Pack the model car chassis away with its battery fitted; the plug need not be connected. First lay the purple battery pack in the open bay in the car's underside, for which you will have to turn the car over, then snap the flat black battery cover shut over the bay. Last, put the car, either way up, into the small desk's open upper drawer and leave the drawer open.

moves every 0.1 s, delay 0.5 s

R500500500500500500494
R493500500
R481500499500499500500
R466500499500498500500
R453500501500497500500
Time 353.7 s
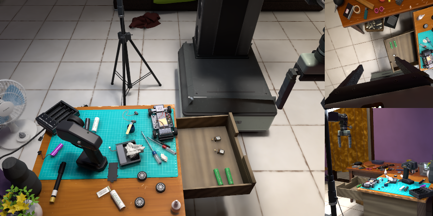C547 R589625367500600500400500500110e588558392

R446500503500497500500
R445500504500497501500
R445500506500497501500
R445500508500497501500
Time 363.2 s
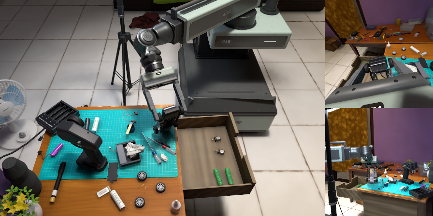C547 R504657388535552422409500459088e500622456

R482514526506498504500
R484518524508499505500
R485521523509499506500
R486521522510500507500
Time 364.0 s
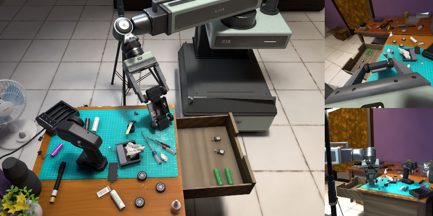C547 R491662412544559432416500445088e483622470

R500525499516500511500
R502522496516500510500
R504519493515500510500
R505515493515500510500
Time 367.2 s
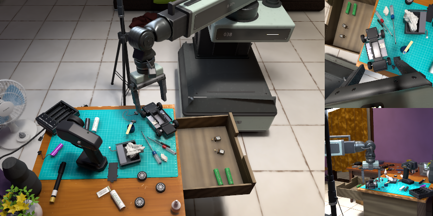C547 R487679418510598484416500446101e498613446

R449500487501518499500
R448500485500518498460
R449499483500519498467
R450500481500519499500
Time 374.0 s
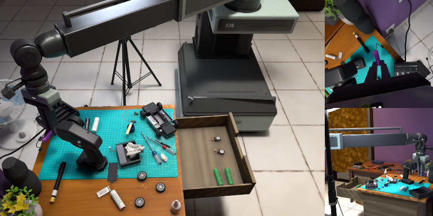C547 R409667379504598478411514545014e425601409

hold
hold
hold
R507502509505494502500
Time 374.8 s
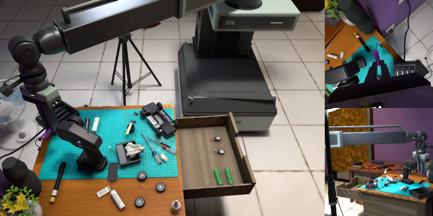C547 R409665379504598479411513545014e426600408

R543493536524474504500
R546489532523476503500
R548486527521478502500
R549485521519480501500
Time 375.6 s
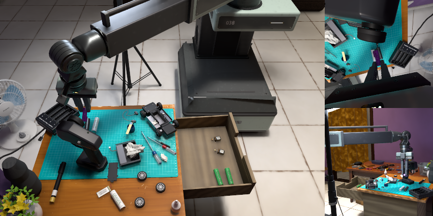C547 R433664401491597524401493492014e457600403

R548494500506490500500
R536496499504493500500
R523498499502495500500
R512500499
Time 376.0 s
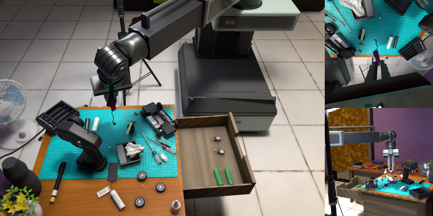C547 R455658408479588543407496462014e484599400

hold
hold
hold
hold
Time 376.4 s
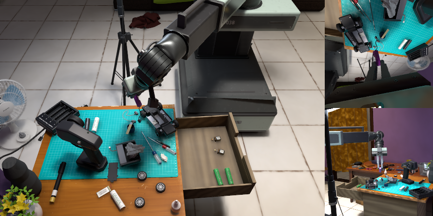C547 R474655409470583547415499447014e507599399

hold
R500501500
R500506500e500506500
R500513500e500514500
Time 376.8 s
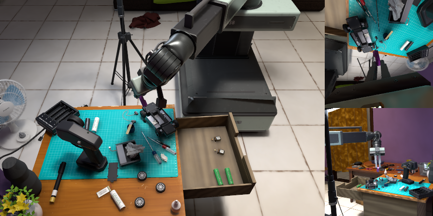C547 R477655409470583546416500446014e510599400

R500521500e499519501
R500526500e498522503
R500528500e498522503
R500527500e499522502
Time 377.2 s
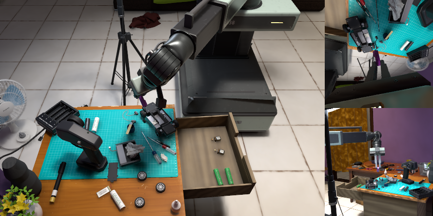C547 R477655409470583546416500446014e510600400

R500524500e500522500
R500517500e501520497
R500508500e501511498
hold
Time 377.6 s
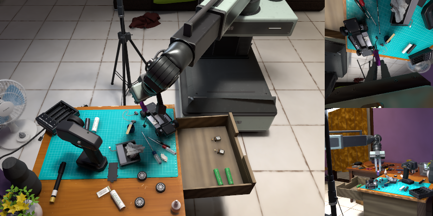C547 R477663409470584546416500446014e509607400

hold
hold
hold
R503501501500499499500
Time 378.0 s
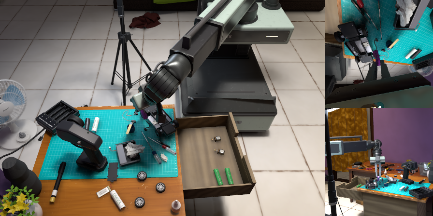C547 R477673409470583546416500446014e509617400

R507501502
R511500503500499500500
R514500504
R515501505
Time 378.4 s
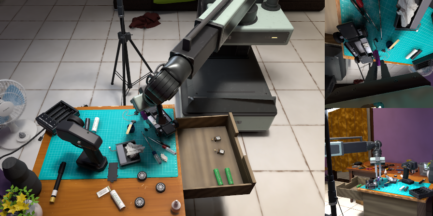C547 R477673409470583547416500446014e510617400

R515501506499500499500
R515502506
R513503505498500498500
R510508504495500496500
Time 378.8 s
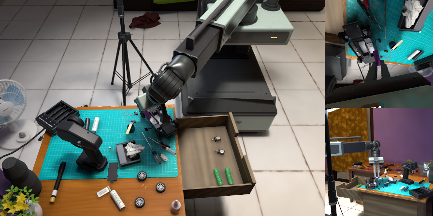C547 R481673410469583546417500445014e512617401

R506511504491500494500
R503514503488500492500
R501514500487500491500
R501512497488501492500
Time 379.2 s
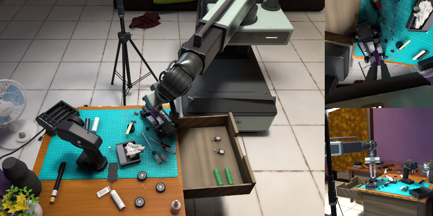C547 R487674412470584545417500444014e518617404

R503509495490501493500
R503506495493500496500
R502503497496499498510
hold
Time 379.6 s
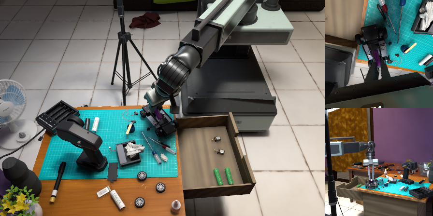C547 R490679414479592532417500444014e517617412

R501499499
hold
R500500500
hold
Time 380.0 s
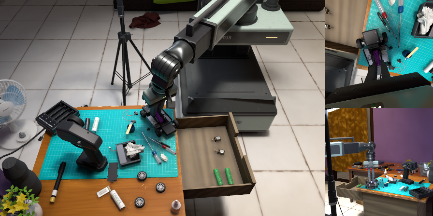C547 R491682412487597520417500445014e513617419

hold
hold
R500497500
R500492500e500492500
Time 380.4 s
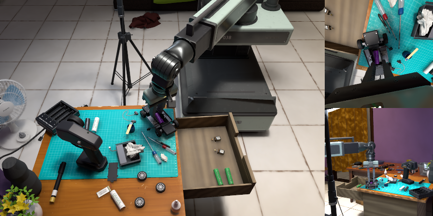C547 R491682411487597519417500444024e513617419

R500488500e500488500
R500488500e500489500
hold
hold
hold
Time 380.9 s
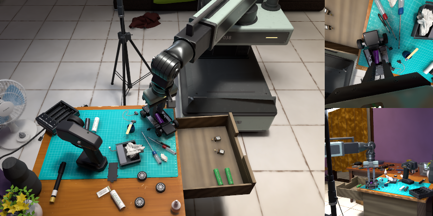C547 R491682411487597520417500444024e513617419

hold
R501500498500500500520
R503500489500499500500
R506500477500497500500
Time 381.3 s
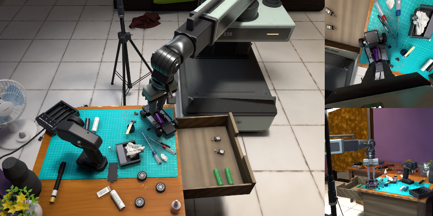C547 R491678411487597520417500444024e513613419

R510500462500496500500
R513500451499496500500
R512501446498497500500
R510501445498498499500
R505501444498501499500
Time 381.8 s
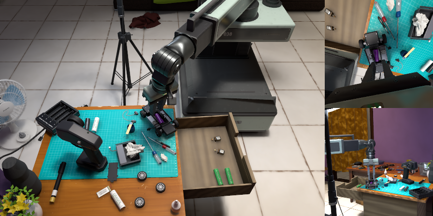C547 R492678409487597519417500444025e513613418

R500501444497504499500
R490502447496508499500
R481502450495511499500
R469502457495515498500
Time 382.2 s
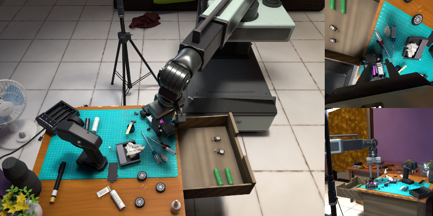C547 R496678390486597518420500439044e517613400

R460502465495518498500
R452501475495519498500
R449501483495519498500
R448501491496519499500
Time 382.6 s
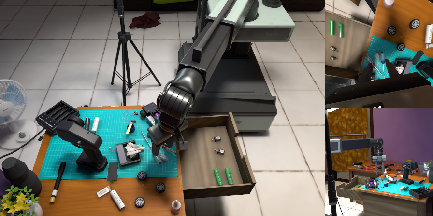C547 R496679366488598516417499444044e514613378

R452501496497517499500
R463501499498512499500
R476501500498508500500
R488500501499504500500
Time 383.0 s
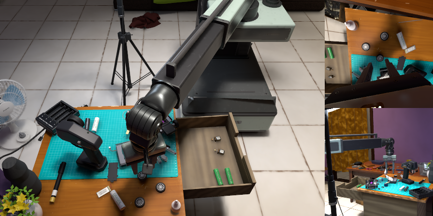C547 R480679350495599512406499467044e495613365

hold
hold
hold
hold
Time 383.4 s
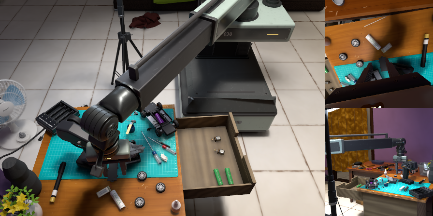C547 R460680348500600508400500491044e473613363

hold
hold
R502499500
R503499500500500501500
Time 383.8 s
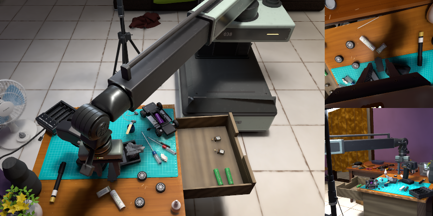C547 R457680348500600507400500494044e470613364

R502500500
hold
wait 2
R500502500
R500509500e500509501
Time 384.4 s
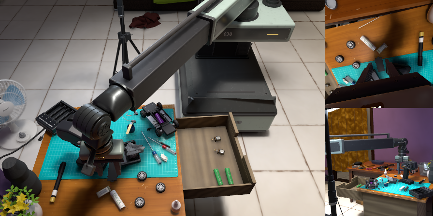C547 R457680348499600507400500494044e471613364

R500517500e500517501
R500521500e500521501
R500519500e500520501
R500513500e500513501
hold
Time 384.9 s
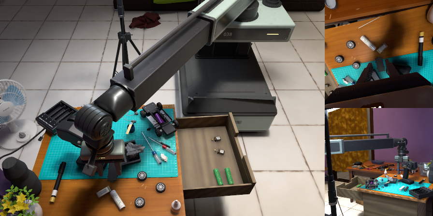C547 R458680348499600507400499494044e472613364

hold
hold
hold
hold
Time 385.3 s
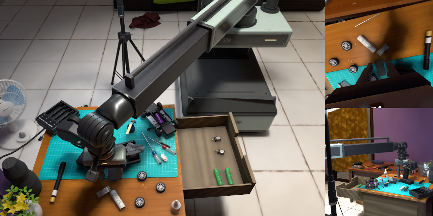C547 R458688348499600507400499494044e472621364

hold
R500501500
R500502500
R500503500
R500504500
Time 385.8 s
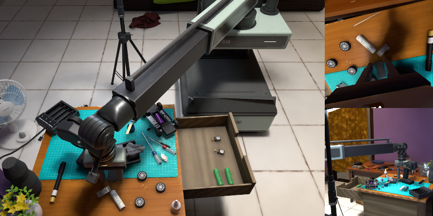C547 R458689348499600507400499494044e472623364

R500504500
R500503500
R500500500
hold
hold
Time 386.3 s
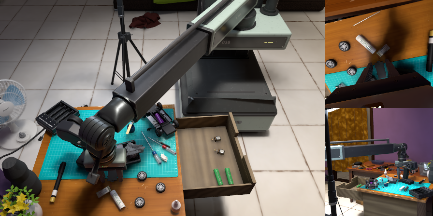C547 R457690348499600507400499494044e472623364

hold
hold
R500500500500500500481
hold
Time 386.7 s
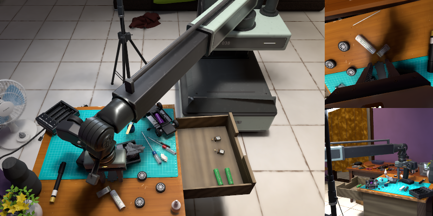C547 R457691348500600507400500494044e471624364

hold
hold
hold
hold
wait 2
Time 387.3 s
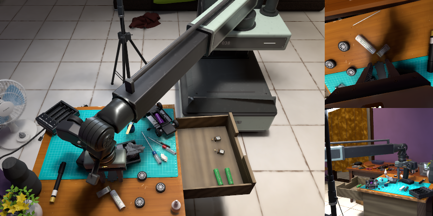C547 R458691348499600507400500494044e471624364

R500499500
R500494500e501494500
R500486500e501486500
R500478500e500481500
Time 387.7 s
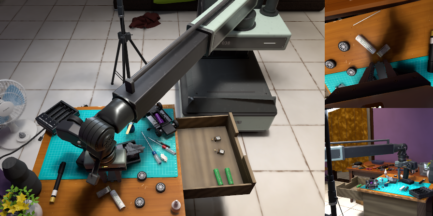C547 R458691348499600507400500494034e471624364

R500473500e500478499
R500472500e501478499
R500474500e501478500
R500480500e500480501
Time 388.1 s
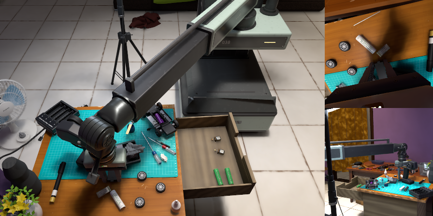C547 R458689348499600507400500494034e471623364

R500489500
hold
hold
hold
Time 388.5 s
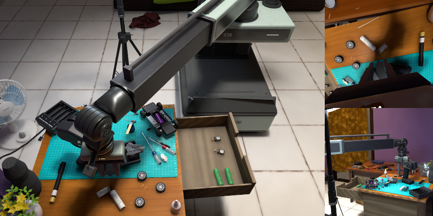C547 R458679348499600508400500494034e471614364

hold
R510500503500507501500
R521500507499516501500
R532500512499525502500
